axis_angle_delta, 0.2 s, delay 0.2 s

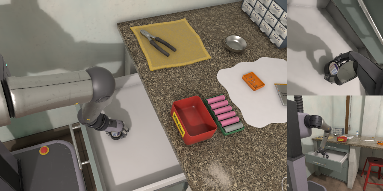R 400 -23 548, 0 0 -100, 99 -17 0, 41, tips 13 14 104, 18 66 105, 3 68 105, -11 62 103. Camera 269 -526 1524, 25 54 -81, 94 -34 7

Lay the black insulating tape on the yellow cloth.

position: -0.1 -0.1 4.4; rotation: 0.36 0.21 0.91 0.1; gripper: 2.6; thumb: 0.2 3.1 -1.0; index: -0.1 -1.9 -0.5; middle: 0.1 -1.3 -0.3; ring: 0.0 -0.5 -0.1
